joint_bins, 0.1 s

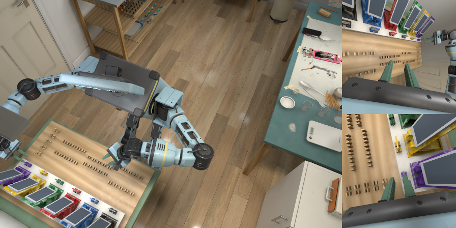R joints 125 51 -100 62 121 -84 -82, 605 -378 104, 0 42 -91, 100 0 0, 22. L joints 134 59 -85 130 100 -53 64, 442 110 247, 33 -64 -69, -29 -77 57, 30. Torso joints 396. Base. Camera 689 594 1417, -46 -24 -86, -44 90 -1

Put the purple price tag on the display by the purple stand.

134 139 130 145 126 125 137 51 128 128 128 128 128 128 128 71 128 128 128 128
